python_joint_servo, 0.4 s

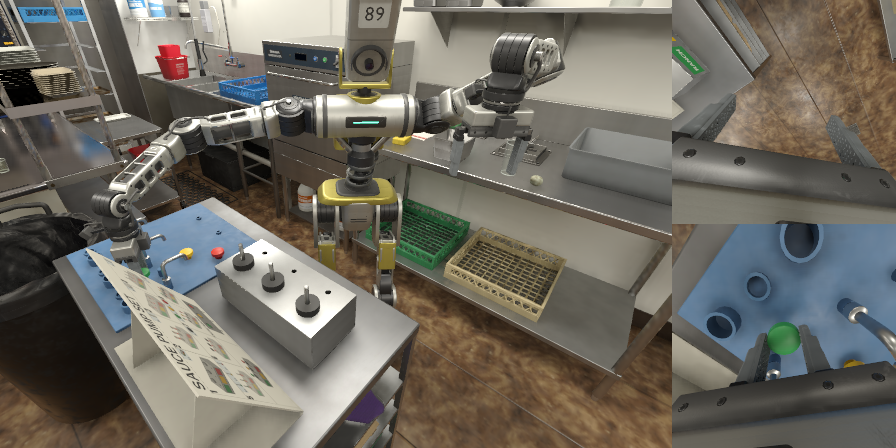R joints 66 78 -81 61 -87 75 56, 383 -616 59, 0 0 -100, -96 -27 0, 36. L joints 134 37 -114 86 123 -97 44, 452 199 372, 0 0 -100, 0 100 0, 110. Torso joints 466. Base. Camera 1055 -130 646, -83 4 -55, 5 100 0
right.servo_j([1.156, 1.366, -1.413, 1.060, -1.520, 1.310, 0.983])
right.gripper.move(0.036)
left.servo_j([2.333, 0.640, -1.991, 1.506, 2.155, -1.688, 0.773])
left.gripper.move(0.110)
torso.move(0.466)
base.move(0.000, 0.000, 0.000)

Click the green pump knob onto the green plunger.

right.servo_j([1.303, 1.390, -1.327, 1.252, -1.611, 1.540, 1.107])
right.gripper.move(0.026)
left.servo_j([2.332, 0.639, -1.991, 1.505, 2.155, -1.687, 0.772])
